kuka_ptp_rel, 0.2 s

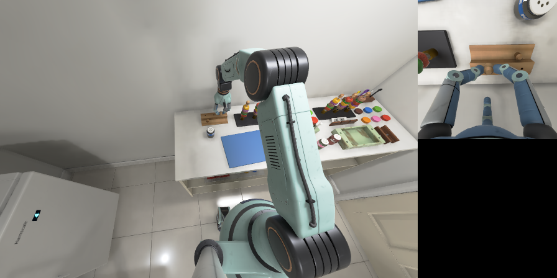R joints -13 50 76 -2 50 -52, 591 142 87, 0 0 -100, 40 92 0, 62, tips 0 -15 148, 16 11 149, -71 41 147. Torso joints 317. Base. Camera 35 211 731, 49 0 -87, 1 -100 0

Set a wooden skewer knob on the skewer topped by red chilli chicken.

PTP_REL {A1 2.41, A2 -3.43, A3 0.61, A4 0.28, A5 2.73, A6 -2.90}
GRIP(47.0)
